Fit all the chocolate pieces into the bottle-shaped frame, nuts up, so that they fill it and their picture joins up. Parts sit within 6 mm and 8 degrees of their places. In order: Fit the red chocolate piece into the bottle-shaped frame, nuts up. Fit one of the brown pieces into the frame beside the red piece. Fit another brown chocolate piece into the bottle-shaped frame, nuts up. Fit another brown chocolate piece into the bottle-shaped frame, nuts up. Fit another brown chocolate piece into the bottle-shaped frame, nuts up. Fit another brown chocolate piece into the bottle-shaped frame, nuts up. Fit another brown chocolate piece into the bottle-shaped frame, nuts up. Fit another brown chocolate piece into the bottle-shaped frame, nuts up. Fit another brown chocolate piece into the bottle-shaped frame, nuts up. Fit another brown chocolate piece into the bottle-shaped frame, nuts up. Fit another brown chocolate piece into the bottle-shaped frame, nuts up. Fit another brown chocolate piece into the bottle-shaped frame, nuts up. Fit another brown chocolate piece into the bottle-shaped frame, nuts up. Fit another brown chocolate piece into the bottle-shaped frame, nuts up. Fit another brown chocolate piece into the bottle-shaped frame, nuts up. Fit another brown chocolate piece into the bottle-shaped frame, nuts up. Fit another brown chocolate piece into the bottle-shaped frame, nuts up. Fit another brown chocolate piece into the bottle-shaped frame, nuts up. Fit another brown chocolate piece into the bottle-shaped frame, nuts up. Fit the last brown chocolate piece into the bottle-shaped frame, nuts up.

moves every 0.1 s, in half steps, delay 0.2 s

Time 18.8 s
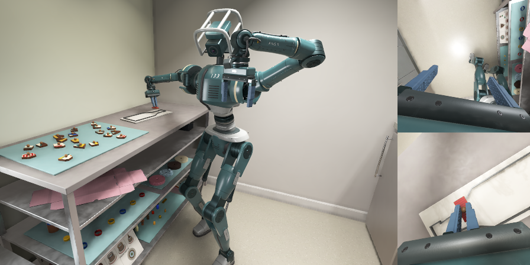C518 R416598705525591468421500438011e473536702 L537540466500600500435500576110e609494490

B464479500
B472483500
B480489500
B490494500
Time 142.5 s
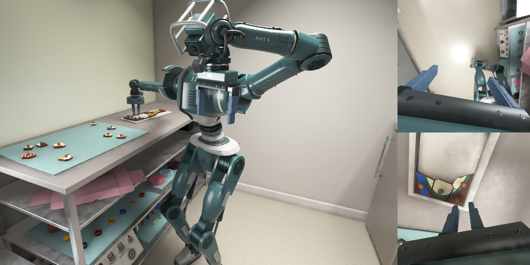C518 R387602641500600499600500499022e463552639 L512540406500600500435500576110e583494428

R477496391498486500500e460502496
R477496391498486500500e452500495
R476496393498486500500e446494493
R477496391500486500500e437492490
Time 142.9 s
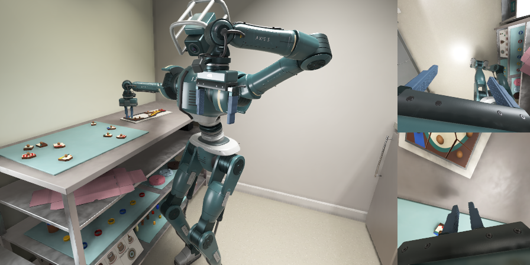C518 R382601618500600499600500509022e454552639 L511540406500600500435500576110e583494428

R477496391500486500500e431488486
R477496391500486500500e424484481
R476498393498486500500
R477498391498486500500
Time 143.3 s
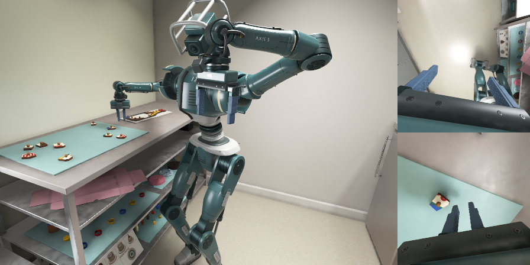C518 R377601595500600500598500520022e439549636 L511540406500600500435500576110e583494428

R477498391500486500500
R477500391500486500500
R476500393498486502500
R476500393498486502500
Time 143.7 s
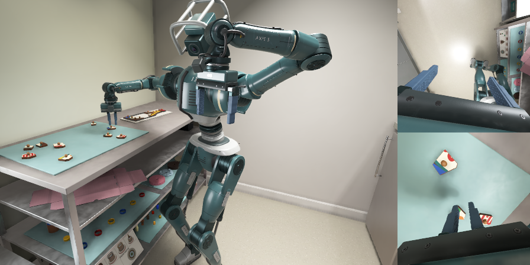C518 R371600572500600500595500530022e420541628 L511540406500600500435500576110e583494428

R477500391500486500500
R475500389500486500500
R477502391498486500500
R477502391498486502500
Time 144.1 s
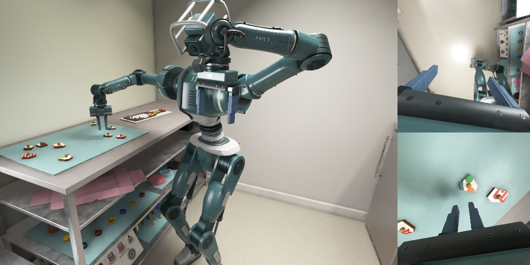C518 R366601549501600500592499539022e403532613 L511540406500600500435500576110e583494428

R477502391500486502500
R477504391500486500500
R479504392498486500500e464484393
R477504391498486500500
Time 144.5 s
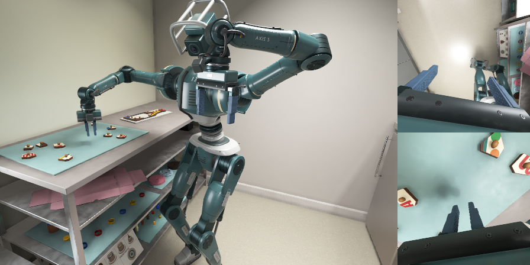C518 R360601526501600500587499549022e391527591 L511540406500600500435500576110e583494428

R477504391500486502500
R479506392500486502500
R479506400500486502500
R481506413498488500500
